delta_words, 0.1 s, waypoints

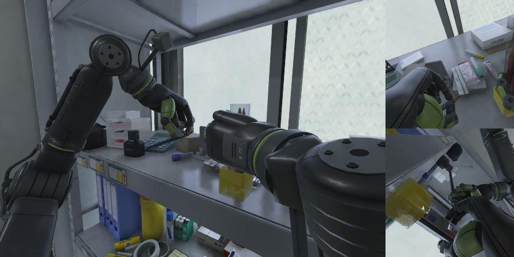R 87 57 320, 39 -9 92, -92 0 39, 32, tips 15 23 124, 24 69 125, 6 70 125, -10 43 56, -22 42 51. L -16 75 394, 35 93 -7, -49 12 -86, 0, tips 18 -35 106, 19 -54 108, 7 -44 65, -10 -42 59, -22 -41 53. Camera 1495, 0 14 99, 100 0 0

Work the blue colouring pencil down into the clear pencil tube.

R right 0 close 14t501511498i499495499m500495498r500500500l500500500 L right 13 up 43 near 13 tipnear 4 ccw 4 tipright 12t501498498i500503498m500500500r500501501l501500501
